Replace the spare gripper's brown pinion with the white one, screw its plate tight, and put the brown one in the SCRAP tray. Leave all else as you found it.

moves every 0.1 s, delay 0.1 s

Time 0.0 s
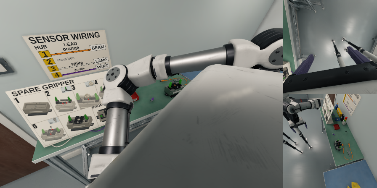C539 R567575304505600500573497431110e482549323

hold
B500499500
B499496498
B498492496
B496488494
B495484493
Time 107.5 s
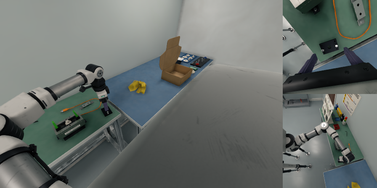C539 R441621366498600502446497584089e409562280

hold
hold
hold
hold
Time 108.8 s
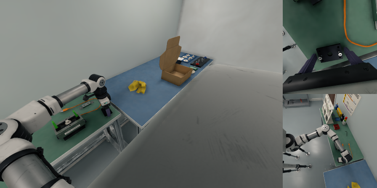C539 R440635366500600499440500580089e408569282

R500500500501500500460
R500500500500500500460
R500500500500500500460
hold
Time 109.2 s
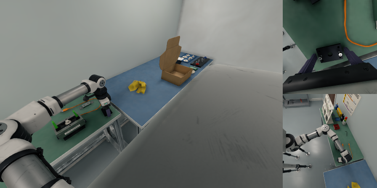C539 R441635366500600500440500580089e408569282

R500500500500500500460
R500500499500500500490
R500500500500500500490
R500500500500500500490
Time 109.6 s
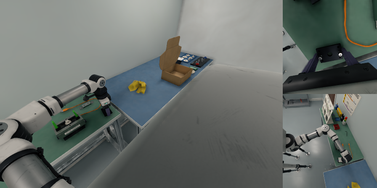C539 R441635366500600500440500580074e408569282

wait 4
R499498500
R499497500
R499492500
R500487500
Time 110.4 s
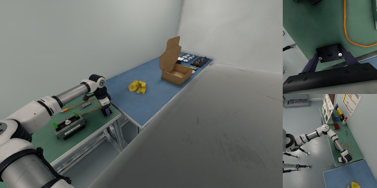C539 R440635366500600500440500580074e408569282

R500477500500499500500
R500469500500498500500
R499457500500497500500
R498449499500496500500
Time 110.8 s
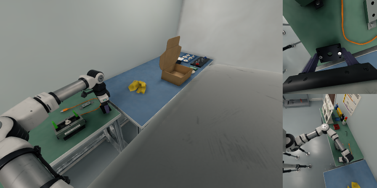C539 R440625366500600500439500579074e409563281

R491448493500495500500
R483455486500495500500
R470470476500495500500
R462484469500496500500
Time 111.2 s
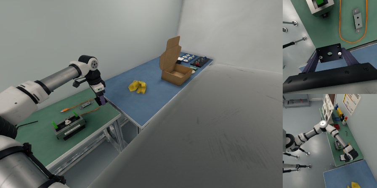C539 R436605362500600500434500575074e408554274

R456495464499496500500e483502459
R455499463499496500500
R455500463500496500500
R456500464500496500500
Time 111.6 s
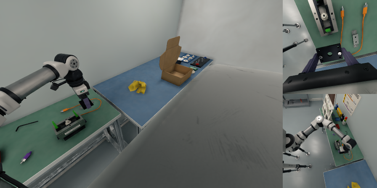C539 R421603350500600500430500572074e403555261

R459500466500496500500
R463502470499497500500
R474508479499498500500
R485514488
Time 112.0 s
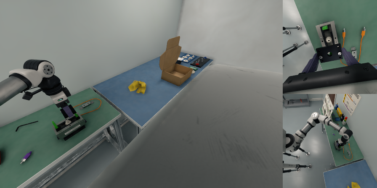C539 R403604335500600500427500568074e400556244

R494521495500499500500
R498524498
R500521500
R500516500
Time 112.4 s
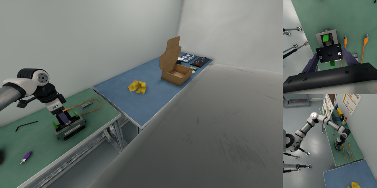C539 R400611333500600500426500567074e399559242

R500508500
hold
hold
hold
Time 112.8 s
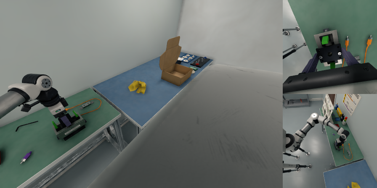C539 R400615333500600500426500567074e399561242

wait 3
R501500500
R501501500500501500500
R501503500
R501504500
R500504500
R500505500
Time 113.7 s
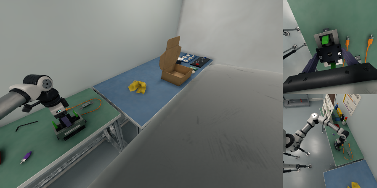C539 R401616333500600500426500568074e399561242

R500505500
R500505500
R500505501
R500505500e499506501
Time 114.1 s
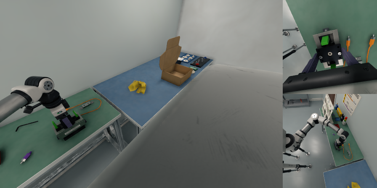C539 R401619333500600500426500568074e398562242

R500505500
R500505500
R500505500
hold
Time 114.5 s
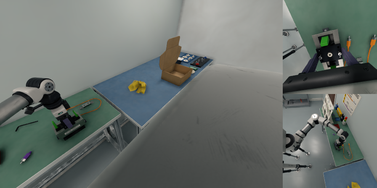C539 R401620333500600500426500568074e398563242

R500500500
hold
hold
hold
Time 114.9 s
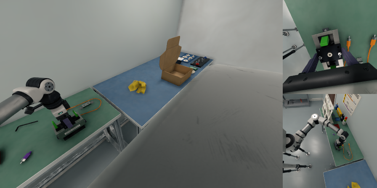C539 R401619333500600500426500568074e398563242

hold
hold
R500501500500500500514
hold
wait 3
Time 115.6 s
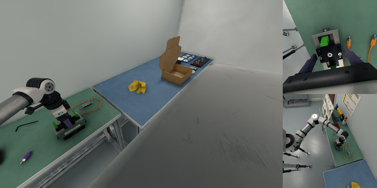C539 R401620333500600500426500568088e398563242

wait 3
R500491500
R500483500
R499481501500501500500
R498488502500502500460
R496494503500503500460
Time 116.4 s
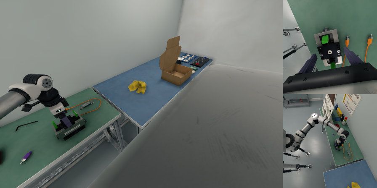C539 R400614333500600500427500568088e399560243

R495498504500504500460
R495500505500504500460
R495501505500504500460
R495500505500504500470
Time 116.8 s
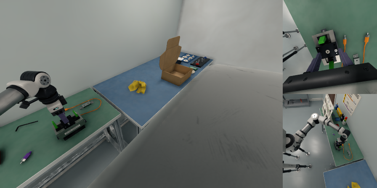C539 R399613335500600500430500572048e399561244

R494500505500504500500
R495500505500505500500
R495501504500504500500
R496502504500503500500
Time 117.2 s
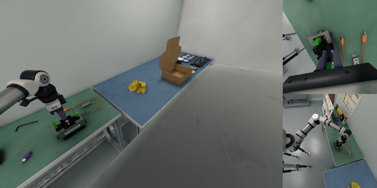C539 R397613336500600500434500575019e399561246

R497504503500503500500
R498507502
R499509501
R499507500
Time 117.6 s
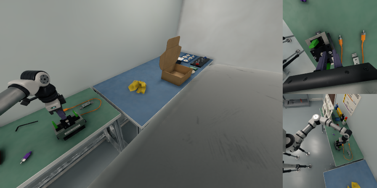C539 R395615338500600500438500578019e399563247

R500503500
hold
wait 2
R500499500
R500499500500498500500
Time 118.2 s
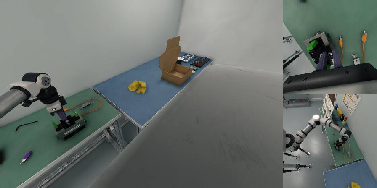C539 R395616338500600500437500578019e398563247

R500499500500491500500
R499500500500485500500
R499500500500487500500
R500500500
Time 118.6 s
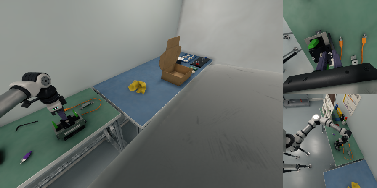C539 R395616338500600500428500569019e399562247

hold
R500500500500500500481
hold
R500500500
hold
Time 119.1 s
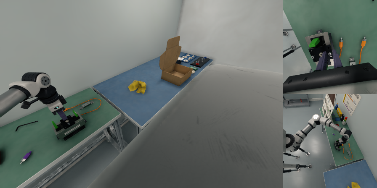C539 R395616338500600500426500567019e399562247

hold
hold
R500500500500504500500
R500500500500523500500
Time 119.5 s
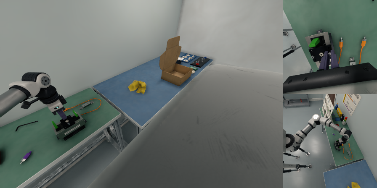C539 R395616338500600500426500567008e399562247

R500500500500543500500
R500500500500555500500
R500500500500557500500
R500500500500557500500e498511501
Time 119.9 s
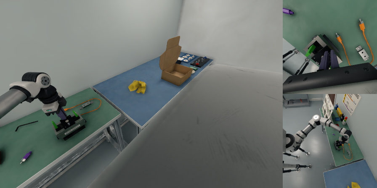C539 R395616338500600500485500599008e398564247

R500500500500557500500
R500500500500558500500
R500500500500558500500
R500500500500558500500
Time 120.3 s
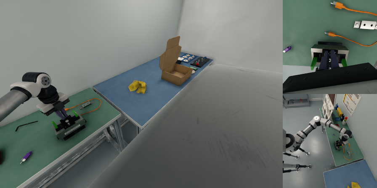C539 R395616338500600500560500580008e398568248

R500500499500558500500
R500500499500558500500
R500500499500557500500
R500500499500557500500
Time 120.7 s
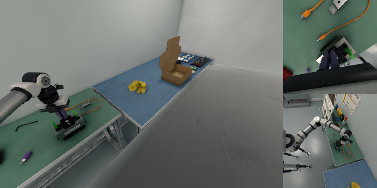C539 R395616338500600500597500522008e397569248

R500500499499558500500
R499500499499558500500
R499500499500558500500e499509501
R499500499500557500500
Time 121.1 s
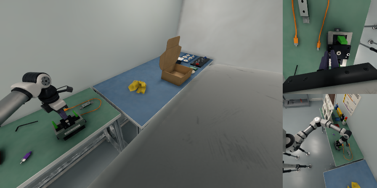C539 R395616338500600500578500438008e397572248

R499500499500557500500
R499500500500557500500
R499500500500558500500
R499500500500558501500
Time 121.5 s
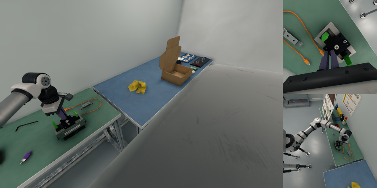C539 R395616338501600500510500401008e397574248

R499500500500558501500
R499500500500557500500e501491499
R499500500500557500500
R499500500500558500500
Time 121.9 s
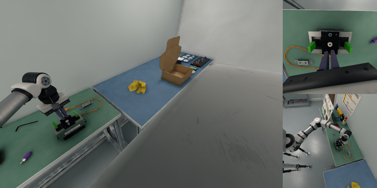C539 R395616338500600500436500423008e397572248

R499500500500554500510
R499500501500535500508
R499500501500515501500
hold
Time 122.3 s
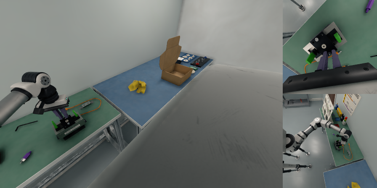C539 R395616338500600500406500465017e397572249

hold
hold
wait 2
R500500500500477500500
R500500500501454500500
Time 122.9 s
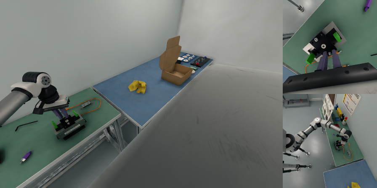C539 R395616338500600500406500465016e397572249

R500500500501440500500
R500500499500439500500
R500500500500439499500
R500500500500440500500
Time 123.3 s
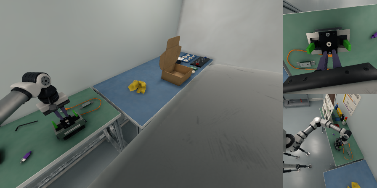C539 R395616338500600500462500408016e397570248

R500500500500440500500
R500500500500440500500
R500500500500439500500
R500500500500439500500
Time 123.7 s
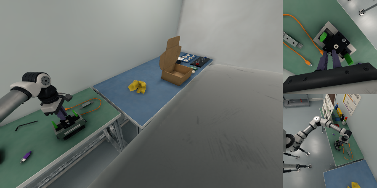C539 R395616338500600500543500410016e398567248

R500500500500440500500
R500500500500440500500
R500500500500440500500
R500500500500439500500
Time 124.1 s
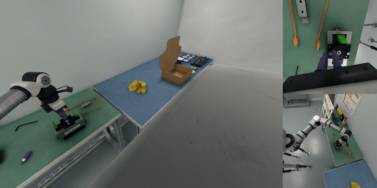C539 R395616338500600500592500461016e398564248

R500501500500439500500e501494498
R500500500500440501500
R500500500500440501500
R500500500500440500500
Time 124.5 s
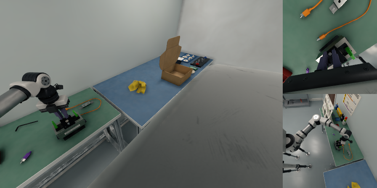C539 R395616338500600500586500551016e399561247

R500500500500439500500
R500500500500439500500
R500500500500440500500e502491499
R500500500500440500500
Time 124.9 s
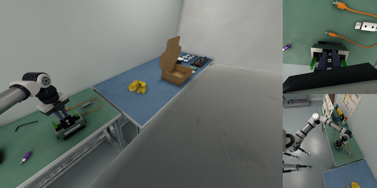C539 R395616338500600500519500598016e400556247

R500500500500440500500
R500500500500439501500
R500500500500439500500
R500500500500443500500
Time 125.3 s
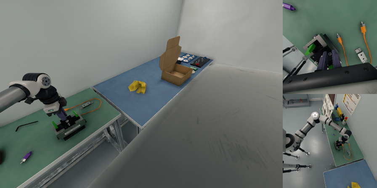C539 R395617338500600500440500580016e402552247

R500500500500463500500
hold
hold
R500500500500500500484
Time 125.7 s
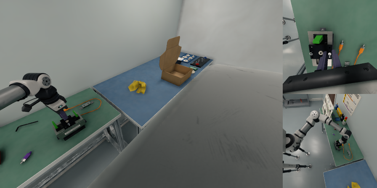C539 R395617338500600500412500548016e403549248

hold
hold
hold
hold
hold
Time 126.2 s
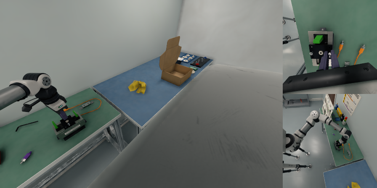C539 R395617338500600500412500547009e403549248

R499500500500504500500
R499500500500523500500
R499500500500545500500
R499500500500558500500
